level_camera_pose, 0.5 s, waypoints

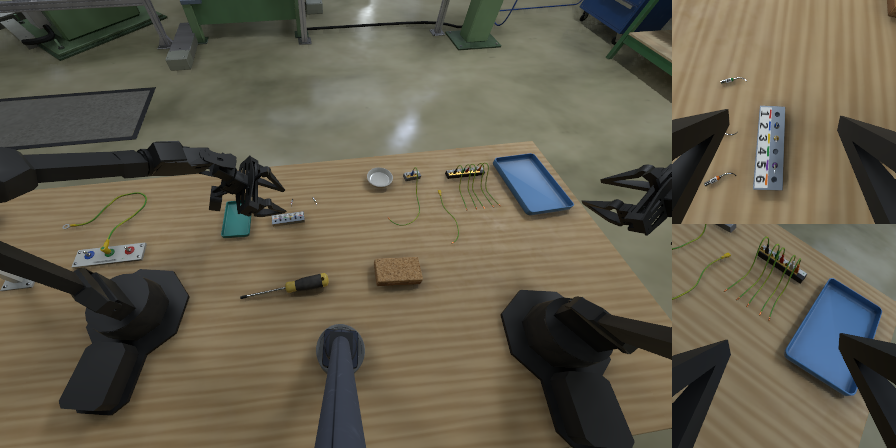R 557 456 371, -34 67 66, 71 -27 65, 66. L -139 547 423, 64 76 10, 15 0 -99, 66. Camera 1455, 0 84 54, 100 0 0
R639614343466567566571473565066 L465637356564576510515500401066

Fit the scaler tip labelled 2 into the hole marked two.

done
